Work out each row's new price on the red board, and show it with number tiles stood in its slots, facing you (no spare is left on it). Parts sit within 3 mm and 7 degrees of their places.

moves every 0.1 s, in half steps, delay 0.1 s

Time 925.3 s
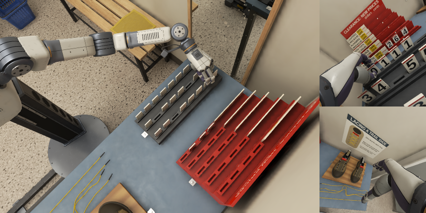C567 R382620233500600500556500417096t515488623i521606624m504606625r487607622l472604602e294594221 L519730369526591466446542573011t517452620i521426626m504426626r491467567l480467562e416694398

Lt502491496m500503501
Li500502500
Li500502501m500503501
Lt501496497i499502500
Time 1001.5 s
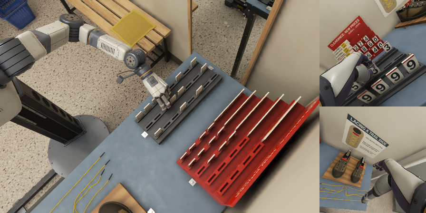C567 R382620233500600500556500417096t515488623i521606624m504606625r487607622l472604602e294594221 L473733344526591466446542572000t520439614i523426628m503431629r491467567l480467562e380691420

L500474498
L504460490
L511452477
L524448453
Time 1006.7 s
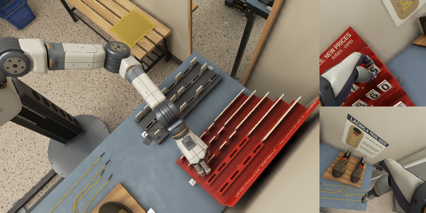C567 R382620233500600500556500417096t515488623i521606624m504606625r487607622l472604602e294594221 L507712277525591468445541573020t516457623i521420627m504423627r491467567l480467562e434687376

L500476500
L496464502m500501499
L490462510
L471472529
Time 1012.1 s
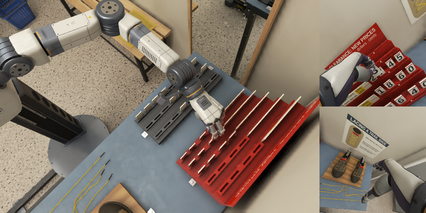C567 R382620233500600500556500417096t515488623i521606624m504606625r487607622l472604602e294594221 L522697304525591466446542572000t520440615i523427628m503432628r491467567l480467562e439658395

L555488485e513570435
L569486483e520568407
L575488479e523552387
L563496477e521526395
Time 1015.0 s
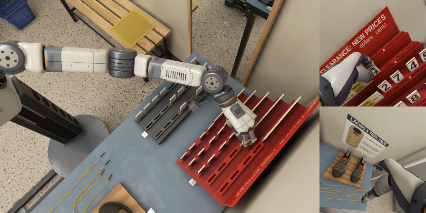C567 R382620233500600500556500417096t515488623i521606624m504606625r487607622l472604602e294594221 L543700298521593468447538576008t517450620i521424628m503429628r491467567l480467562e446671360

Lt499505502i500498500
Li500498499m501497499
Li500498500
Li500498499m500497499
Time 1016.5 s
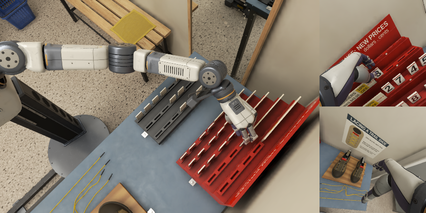C567 R382621233500600500556500417096t515488623i521606624m504606625r487607622l472604602e294594221 L539693302521593469446538576019t516457623i521421627m504425625r491467567l480467562e443672373

L430512545e458522594
L426518545e447546572
L420526552498500500500e435566561
L419530560e425564561
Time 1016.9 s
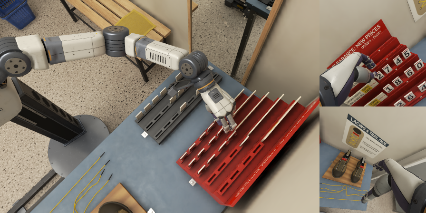C567 R382620233500600500556500417096t515488623i521606624m504606625r487607622l472604602e294594221 L524696311522592468447539575019t516457623i521421627m504425625r491467567l480467562e433680390

L415534564500498500500e419560560
L415534564500498500500e414554554
L415536562
L417538560498500500500
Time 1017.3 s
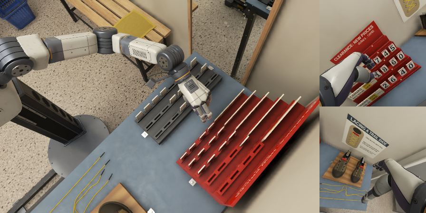C567 R382620233500600500556500417096t515488623i521606624m504606625r487607622l472604602e294594221 L506702324523592467446540574019t516457623i521421627m504425625r491467567l480467562e415691402

L417542560
L419542560500498498500
L419544560500498498500
L417546560
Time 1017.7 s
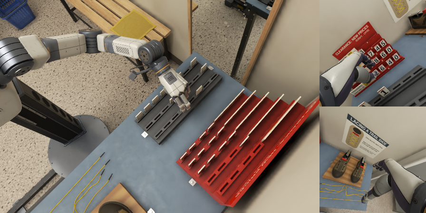C567 R382620233500600500556500417096t515488623i521606624m504606625r487607622l472604602e294594221 L488710337525591467446541573019t516457623i521421627m504425625r491467567l480467562e393700408

L419546558
L420548556498500500500
L424552553
L434554545
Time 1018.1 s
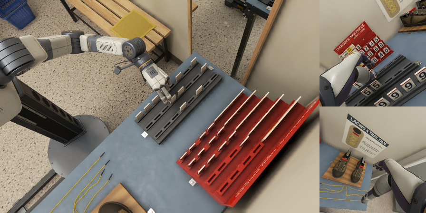C567 R382620233500600500556500417096t515488623i521606624m504606625r487607622l472604602e294594221 L471720349526590466446543573019t516457623i521421627m504425625r491467567l480467562e370703411

L453550532
L473548517
L490548506
L498542502
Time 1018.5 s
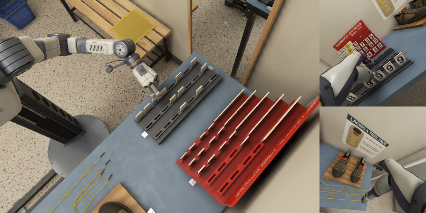C567 R382620233500600500556500417096t515488623i521606624m504606625r487607622l472604602e294594221 L463729354526590466446543573019t516457623i521421627m504425625r491467567l480467562e361704409

L502528500
L500516500
hold
hold
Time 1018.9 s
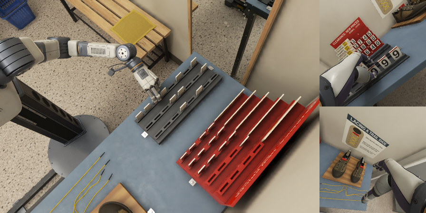C567 R382620233500600500556500417096t515488623i521606624m504606625r487607622l472604602e294594221 L462736355525591466446543573019t516457623i521421627m504425625r491467567l480467562e360706407

hold
Lt502488495i500506500m500503501
Li502503501m499503501
Lt502489495
Lt502493496i501503500m499503500
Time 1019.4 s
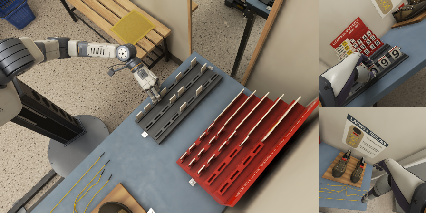C567 R382620233500600500556500417096t515488623i521606624m504606625r487607622l472604602e294594221 L462736355525591466446542573008t517449620i521425627m504427626r491467567l480467562e360706407

Lt501495497i500502501m500503501
Lt501496497i500502500
Lt501496497i500502500m500503500
Lt502495496i500505500m500503501
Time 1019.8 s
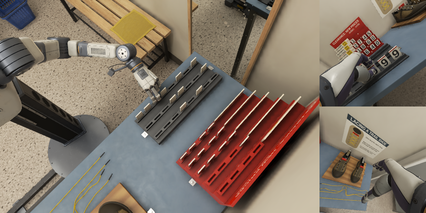C567 R382620233500600500556500417096t515488623i521606624m504606625r487607622l472604602e294594221 L462736355525591466446542573000t519442616i523426628m503430627r491467567l480467562e360706407

Lt502494495i500503500
Lt502494496
Lt501494497m501503501
Lt500496498m501503500
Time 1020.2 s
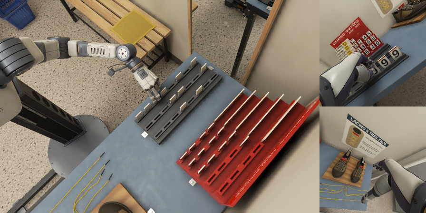C567 R382620233500600500556500417096t515488623i521606624m504606625r487607622l472604602e294594221 L462736355525591466446542573000t520440614i523426628m503431628r491467567l480467562e360706407

L500498500t499495498
L500488500
L502472498
L510454492
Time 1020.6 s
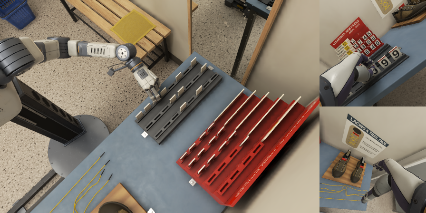C567 R382620233500600500556500417096t515488623i521606624m504606625r487607622l472604602e294594221 L462734355525591466446542573000t520439615i523426628m504432629r491467567l480467562e361705408

L521440481
L540436464
L558438447
L569442437
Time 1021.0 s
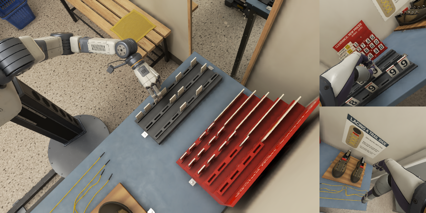C567 R382620233500600500556500417096t515488623i521606624m504606625r487607622l472604602e294594221 L469722349525591466446542573000t520439615i523426628m504432629r491467567l480467562e373703411

L573448435
L575450433
L575454433
L577456430
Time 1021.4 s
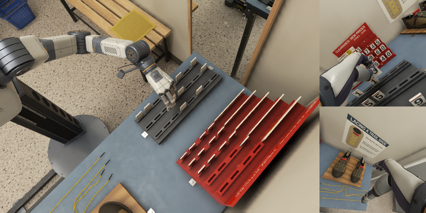C567 R382620233500600500556500417096t515488623i521606624m504606625r487607622l472604602e294594221 L482712337525591466446542573000t520439615i523426628m504432629r491467567l480467562e389701408

L577462430
L577462430
L577464428
L577468428
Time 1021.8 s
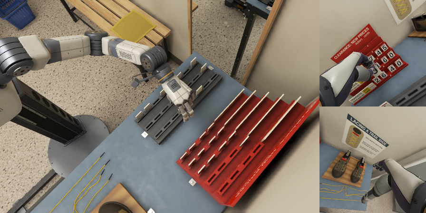C567 R382620233500600500556500417096t515488623i521606624m504606625r487607622l472604602e294594221 L498704322525591466446542573000t520439615i523426628m504432629r491467567l480467562e411695401

L579470428
L579472428
L579474428
L579478428
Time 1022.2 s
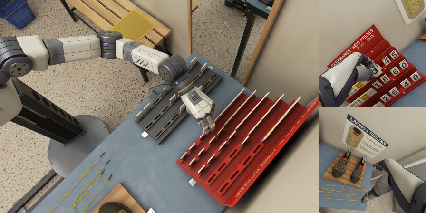C567 R382620233500600500556500417096t515488623i521606624m504606625r487607622l472604602e294594221 L517697305525591466446542573000t520439615i523426628m504432629r491467567l480467562e433683386

L577484430
L561494441
L544502454
L527508469
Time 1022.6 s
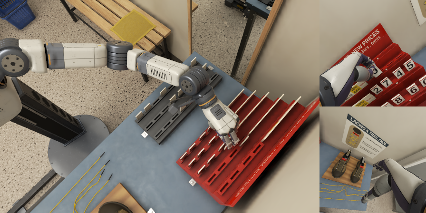C567 R382620233500600500556500417096t515488623i521606624m504606625r487607622l472604602e294594221 L531694294525591466446542573000t520439615i523426628m504432629r491467567l480467562e440679372

L515510481
L506508490
hold
L500500498500498500500
